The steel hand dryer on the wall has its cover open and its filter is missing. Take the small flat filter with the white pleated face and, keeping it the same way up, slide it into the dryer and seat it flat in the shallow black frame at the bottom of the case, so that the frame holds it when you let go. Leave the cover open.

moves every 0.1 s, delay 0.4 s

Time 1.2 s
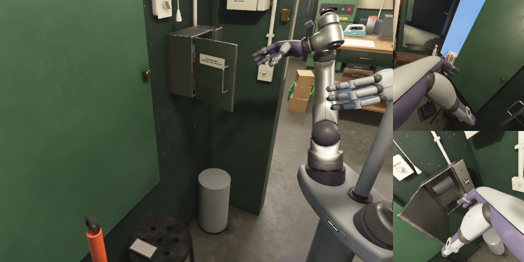C531 R568572511416547472471505596106t516488636i528615637m505616638r482616634 L594562406437544564574509567106t517512636i528385637m506384638r482384634

hold
Rt500498500i500503499m500501500
Rt500491496i501512494m500507496r500503498
Rt499482491i502519489m500517490r499512493
Rt502477485i503524481m500524483r498520487
Rt501482486m500521482r498520485
Rt503489489r498517485
Rt500495494i501504495m500506494
Rt498498497r499505494
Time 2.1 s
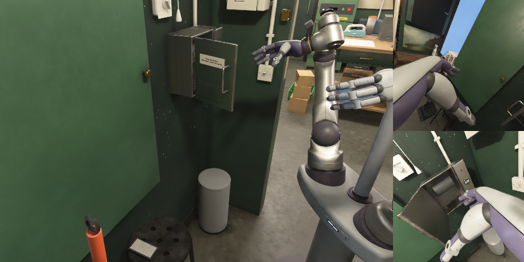C531 R568572511416547472471504596106t516470627i531635626m506633628r481628627 L594562406437544564574509567106t517512636i528385637m506384638r482384634

Rt498500499i500499500m500499501r500499500
R500505497501499500500t499505503i499491508m500493506r501492507
R499513491504499499500t500508508i498487511m500487511r501489511
R497522484507498498500t500512510i499488511m500488511r501489510
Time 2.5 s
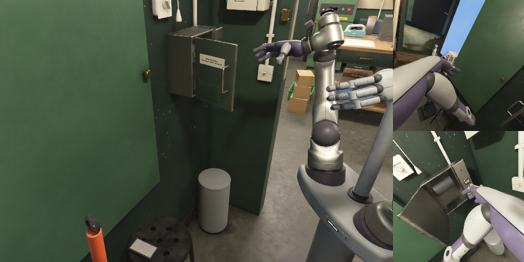C531 R568572511416547472471504596106t517459616i532644615m506646615r479645612 L594562406437544564574509567106t517512636i528385637m505384638r482384634

R495530477509497497500t500511509i499488510m500488510r501489509
R494536472511495495500t500510507i499488509m500488509r501488509
R493539469513494494500t500507504i498486508m500487508r501488508
R492539468513494494500t500505503i498486506m500487506r501488506
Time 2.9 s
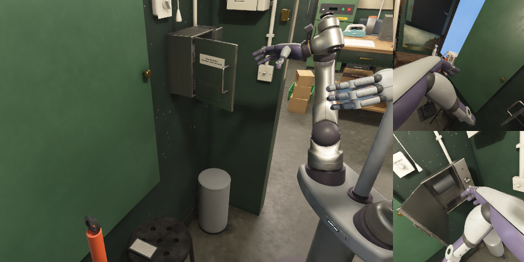C531 R567578507418550474469499595106t516467623i530632626m505634626r480634622 L594562406437544564574509567106t517512636i528385637m505384638r482384634

R490539468514493494500t500504502i499487504m500487504r501487504
R489538468515492494500t500503502i499490502m500489502r501489502
R488538469515492494500t500506503i499491500m500489500r501490500
R486537470514492493500t500510505i500496500m500490500r501490500
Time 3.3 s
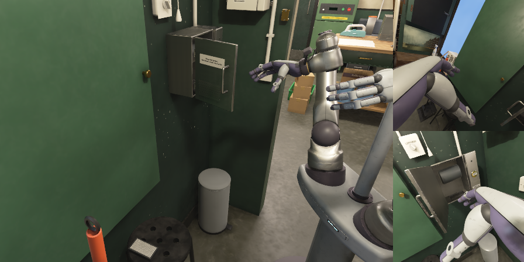C531 R564594494423560478461484591106t516478630i528616636m506618636r482619632 L594562406437544564574509567106t517512636i528385637m506384638r482384634

R485535472514492493500t500512504i500496500m500496500r500495500
R484534473515491493500t500511502i500496500m500497500r500496500
R483534474515491494500t500508501
R481533476514491494500t500506500
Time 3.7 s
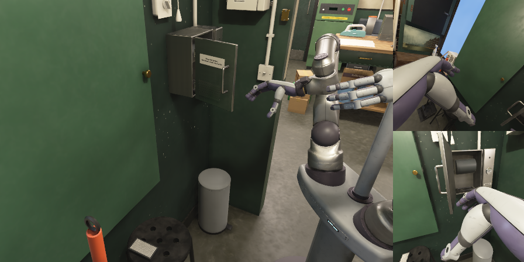C531 R559611480431571484449469580102t516485634i527603638m506604638r483605634 L594562406437544564574509567106t517512636i528385637m506384638r482384634

R479532477514491494500t500505500
R477531479514491495500t500505500
R475531480515490496500i500498500m500498500
R473530481515490496500t500509501i500495500m500496500
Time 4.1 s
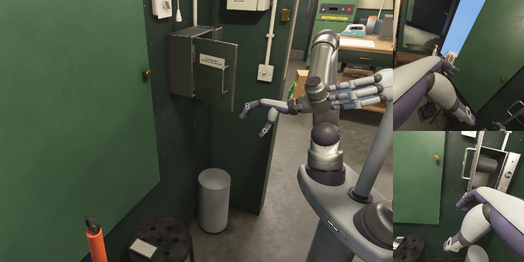C531 R551627469440580493436458564086t516498637i527600638m505601638r484601634 L594562406437544564574509567106t517512636i528385637m505384638r482384634

R471530482514490496500t500501500i500501500m500500499
R470530483514489497500m500501500
R468531483514488498500m500502500
R467530483513489498500
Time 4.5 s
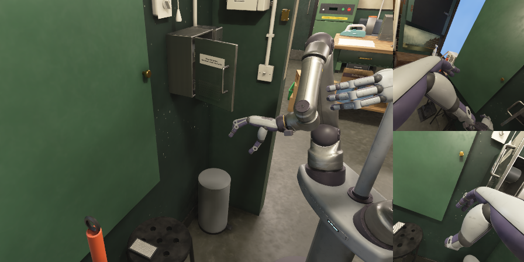C531 R541641460446584504425450544078t517504637i527597638m505599638r484601634 L594562406437544564574509567106t517512636i528385637m505384638r482384634

R465531483513488498500t500499500
R465530484513487499500
R465531484513487500500
R464531483512487500500
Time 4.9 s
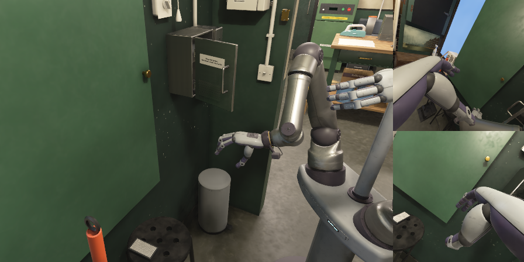C531 R527654453449585513417447520080t516503637i527600638m506600638r484601634 L594562406437544564574509567106t517512636i528385637m505384638r482384634

R464531484512487500500
R465531484512486501500
R466531484512486501500
R467531485511486501500
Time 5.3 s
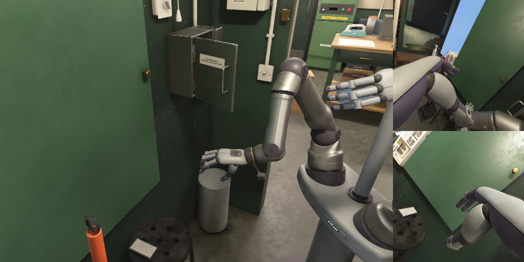C531 R512668446447583520415447493081t516502637i527600638m506600638r484601634 L594562406437544564574509567106t517512636i528385637m506384638r482384634

R467531485511485501500
R469530485511485502500
R471530485511485502500
R472530485511485502500
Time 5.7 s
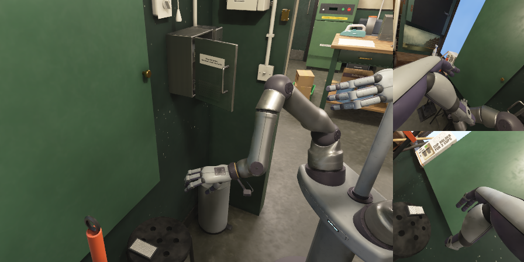C531 R497682439443578524419451467081t516502637i527600638m505600638r484601634 L594562406437544564574509567106t517512636i528385637m505384638r482384634

R473528486511486503500
R474528487511486503500
R475528488511486503500
R475528488511486503500
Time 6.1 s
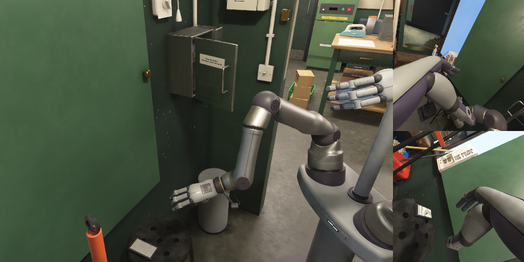C531 R484696433436573525430458442081t516502637i527600638m505600638r484601634 L594562406437544564574509567106t517512636i528385637m506384638r482384634

R476528489511486503500
R476528491511486504500
R476529491512486504500
R476530492512487504500
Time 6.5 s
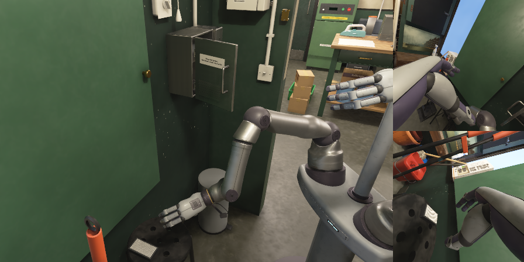C531 R473709427429566524445468423081t516502637i527600638m506600638r484601634 L594562406437544564574509567106t517512636i528385637m505384638r482384634

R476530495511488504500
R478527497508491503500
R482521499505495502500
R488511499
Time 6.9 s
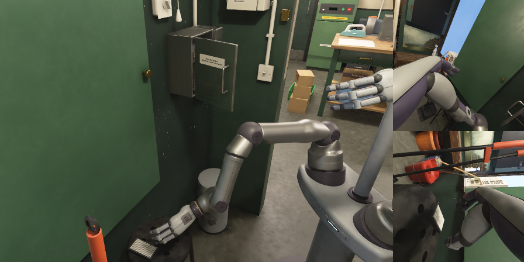C531 R463722423422559521463482409081t516502637i527600638m506600638r484601634 L594562406437544564574509567106t517512636i528385637m505384638r482384634

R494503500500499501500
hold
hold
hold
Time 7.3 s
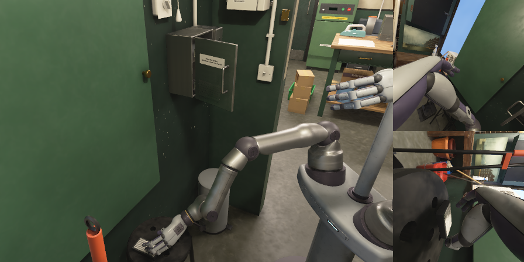C531 R456732422419555519471490405081t516502637i527600638m506600638r484601634 L594562406437544564574509567106t517512636i528385637m506384638r482384634

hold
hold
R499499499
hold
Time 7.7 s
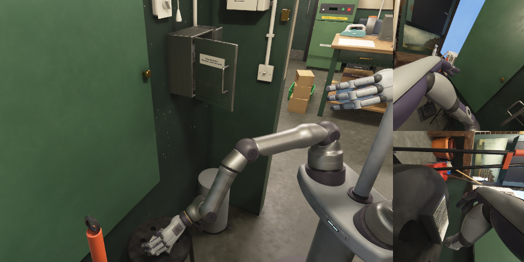C531 R455732422418555518472490405081t516502637i527600638m505600638r484601634 L594562406437544564574509567106t517512636i528385637m506384638r482384634

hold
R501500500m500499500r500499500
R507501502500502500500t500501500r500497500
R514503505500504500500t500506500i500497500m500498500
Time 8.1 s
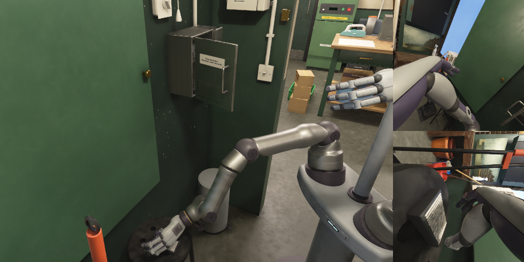C531 R455732422418555518472489405081t516502637i527600638m505600638r484601634 L594562406437544564574509567106t517512636i528385637m505384638r482384634

R518505506500504501500t500501500i500499500m500499500
R518507506500504501500t500505500i500497500m500498500
R518509505500504500500t500499500i500499500m500499500
R515511504500503500500
R511511503501502500500t500499500
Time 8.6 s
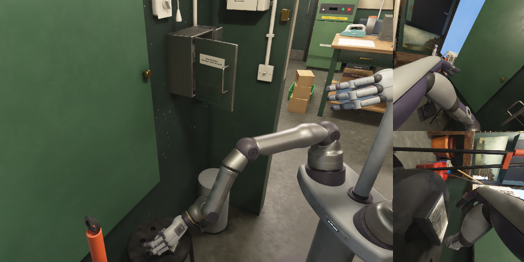C531 R459733424419555521468489406077t516506637i527599638m506599638r484598634 L594562406437544564574509567106t517512636i528385637m506384638r482384634

R507509502
R503504501
hold
hold
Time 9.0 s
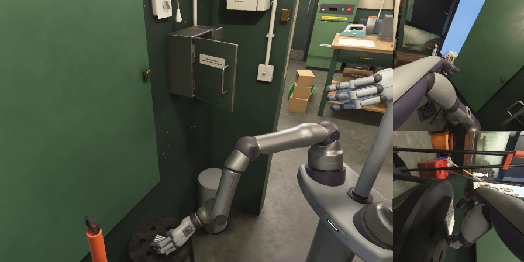C531 R466737426420554525464489407076t516505637i527597638m506598638r484598634 L594562406437544564574509567106t517512636i528385637m506384638r482384634

Rt500502500i500498500m500497500r500497500
Rt500508500i499492500m500492500r501492500
Rt500511500i499489500m500488500r501488500
Rt500511500i499489500m500488500r501488500
Rt500510500i499488500m500488500r501488500
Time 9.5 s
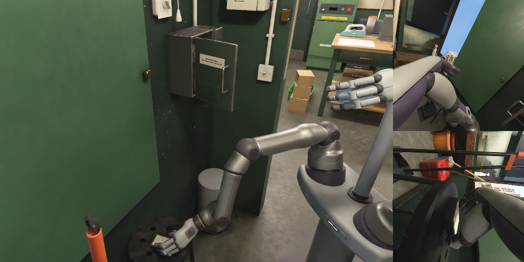C531 R467738426420554526463489408075t516506637i527597638m506597638r484597634 L594562406437544564574509567106t517512636i528385637m506384638r482384634

Rt500497500i500501500m500488500r501488500
Rt500498499i500499499r501492500
Rt501504499i500497499m500503499r500501500
Rt501510499i499493499m500504499
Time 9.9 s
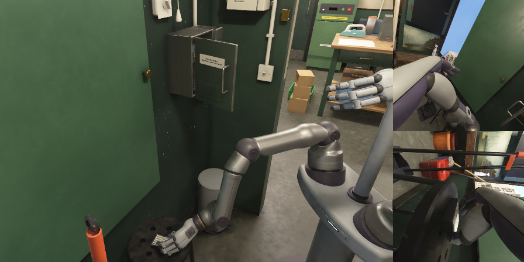C531 R467738426420554526463489408053t516515637i526587638m506582638r485583634 L594562406437544564574509567106t517512636i528385637m506384638r482384634

Rt501513499i499492499
hold
Rt501512499i499489499m500497500r500498500
hold
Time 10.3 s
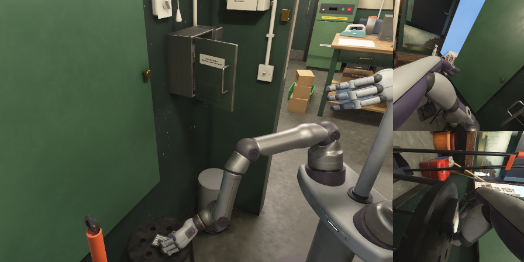C531 R467738426420554526463489408052t516515636i526587638m506579637r486578634 L594562406437544564574509567106t517512636i528385637m505384638r482384634

hold
hold
hold
hold
R500501500
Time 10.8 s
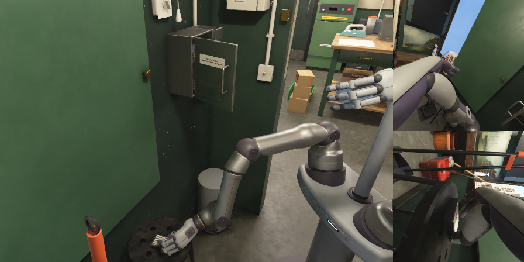C531 R467738426420554526463489408049t516516637i526587638m506576637r486577634 L594562406437544564574509567106t517512636i528385637m505384638r482384634

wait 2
R505494506500495500500
R510488512500489500500
R513488515499486500500
R514494516499484500500
R515498517500483500500
R515500517500482500500
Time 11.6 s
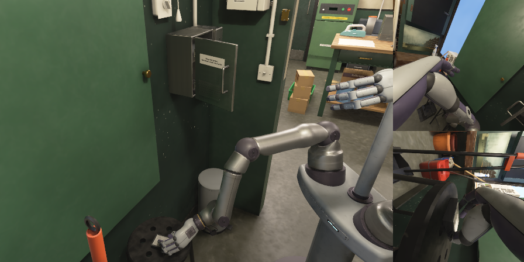C531 R469737428418554522468489406049t516516637i526587638m505576637r486577634 L594562406437544564574509567106t517512636i528385637m506384638r482384634

R514502516499483499500
R513506515499485499500
R510509512499488500500
R507511509500491500500t501508499i499492499
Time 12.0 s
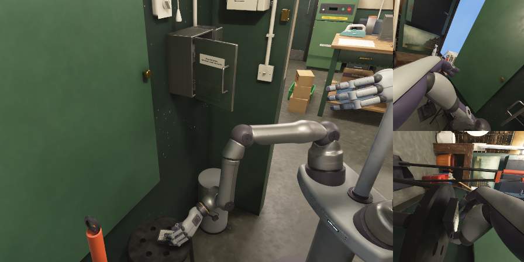C531 R475734434416554502491490401049t516516637i526587638m506576637r486577634 L594562406437544564574509567106t517512636i528385637m506384638r482384634

R504507504500495500500t500503500i500497500
R501503501t500499500i500501500
R500501500t500499500i500501500m500502500r500502500
Rt500498500i500502500m500503500r500503500
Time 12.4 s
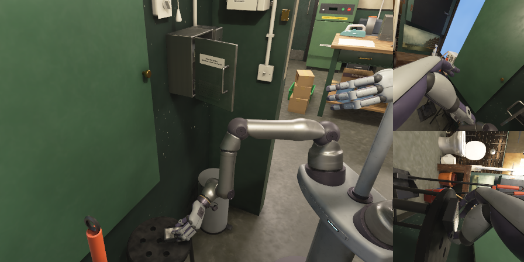C531 R480737439417554485511489401049t516516637i526587638m506576637r486577634 L594562406437544564574509567106t517512636i528385637m505384638r482384634

Rt500498500i500502500m500503500r500503500
Rt500495500i501505500m500507500r499507500
Rt501491500i501510500m500517501r499515500
Rt501488500i501513500m500520501r498517501
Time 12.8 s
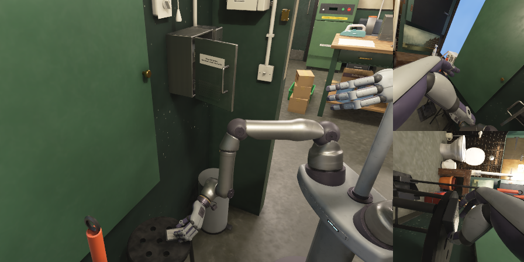C531 R481739439418554483514489402053t516514637i526589638m505578637r486579634 L594562406437544564574509567106t517512636i528385637m505384638r482384634

Rt501492500i501508500r499515500
R500495500500503499500t500501500i500499500m500503500r500504499
R499486499499508498500t500498500i500502500m500504500r500505499
R498483498498513497500t500492500i501508500m500509500r499509500
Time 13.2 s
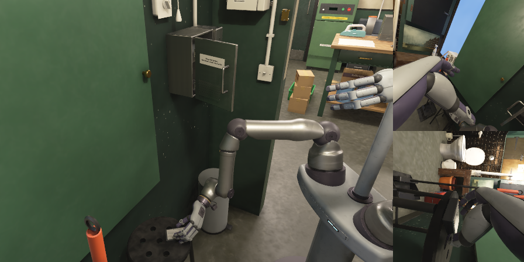C531 R481739439418554483514489402075t516505637i527599638m505594638r484593634 L594562406437544564574509567106t517512636i528385637m506384638r482384634

R498488498498516496500t500486500i501511500m500515500r499514500
R499492497499517496500t500484497i502515496m500517498r499514498
R499495497499518496500t500483494i502515493m500516495r499515495
R499497498499519496500t500487494i501509494m500511494r499513495
